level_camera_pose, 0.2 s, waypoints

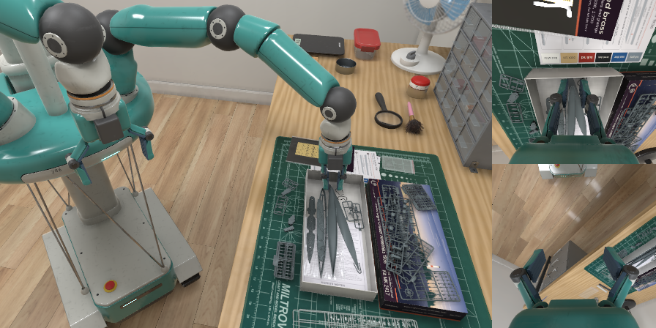R -216 413 426, 0 100 0, 82 0 57, 96. L 219 624 593, 14 99 1, 98 -13 -16, 20. Camera 1402, 0 69 73, 100 0 0
R446603356500600500582500557096 L555656398514599501598487484020

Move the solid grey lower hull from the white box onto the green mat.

L555658398
